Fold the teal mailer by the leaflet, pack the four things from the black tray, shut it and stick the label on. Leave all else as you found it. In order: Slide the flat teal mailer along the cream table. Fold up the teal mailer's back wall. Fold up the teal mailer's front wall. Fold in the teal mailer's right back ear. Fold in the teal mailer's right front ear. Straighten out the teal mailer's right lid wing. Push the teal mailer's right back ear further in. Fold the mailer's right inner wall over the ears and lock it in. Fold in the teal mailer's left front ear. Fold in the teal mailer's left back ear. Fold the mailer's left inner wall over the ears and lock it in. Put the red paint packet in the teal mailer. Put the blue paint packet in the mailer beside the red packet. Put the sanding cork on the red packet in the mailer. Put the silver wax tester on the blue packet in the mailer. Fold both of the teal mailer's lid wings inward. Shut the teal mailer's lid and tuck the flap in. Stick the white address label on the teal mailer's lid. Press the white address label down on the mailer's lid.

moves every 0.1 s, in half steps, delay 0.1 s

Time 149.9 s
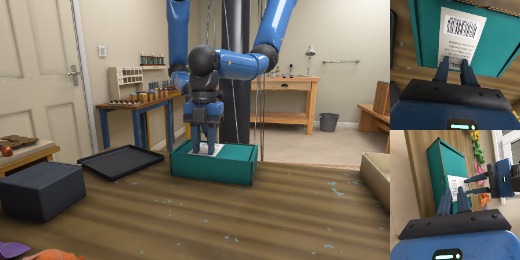C515 R510549427523546414483415450016e482506550 L505556398499600498594500467030e560496458

R443460534502500501500 L510486522
R439454534 L515486534
R438452535 L519498543
R438452535 L515518530
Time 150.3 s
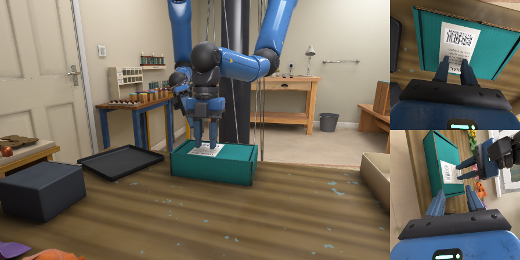C515 R496540435523547415483416449050e489502562 L507554405499600498594500467030e563499462

R442456531 L507528509
R468474516500500500500 L501522498
R491494499 L499510497
L503496506
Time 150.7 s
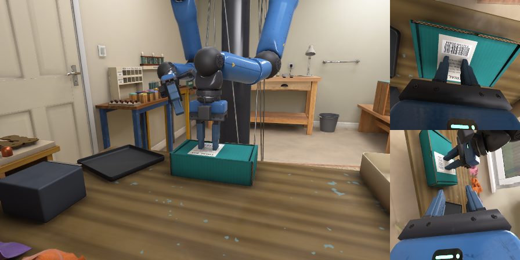C515 R486532442523546414483415450050e504499564 L509557408499600498594500467030e565501465

L509482519
L515484534
L519500543
L512520530
